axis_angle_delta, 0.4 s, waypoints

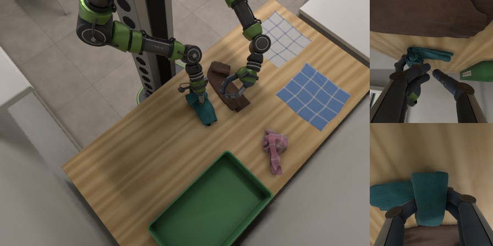R 265 -200 803, 7 -5 -100, -82 57 -8, 8, tips 0 -12 143, 12 13 145, -12 13 145. L 370 -146 866, -42 -69 -59, 86 -52 0, 4, tips 0 11 146, 12 -10 146, -12 -10 147. Base. Camera 441 -624 1750, -16 29 -94, 86 51 1

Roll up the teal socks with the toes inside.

right position: -0.2 0.2 -0.1; gripper: 0.0; thumb: 0.0 1.3 -0.6; index: 0.0 -1.0 -0.4; middle: 0.0 -1.1 -0.4
left gripper: 0.4; thumb: 0.0 0.1 0.0; index: 0.0 0.0 0.0; middle: 0.0 0.0 0.0
base: 0.0 0.0 0.0
